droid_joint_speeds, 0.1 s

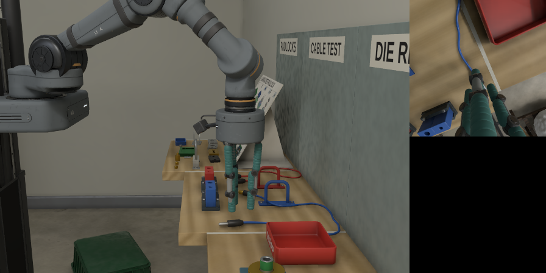R joints 48 -27 56 78 -14 53 -55, 583 -281 916, 0 0 -100, 33 -94 0, 34. Torso joints 838. Camera 514 -1176 1252, 0 98 -21, 100 0 0

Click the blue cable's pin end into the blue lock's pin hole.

[0.05, -0.05, 0.22, 0.06, 0.18, -0.42, 0.00, 0.74, 0.001]
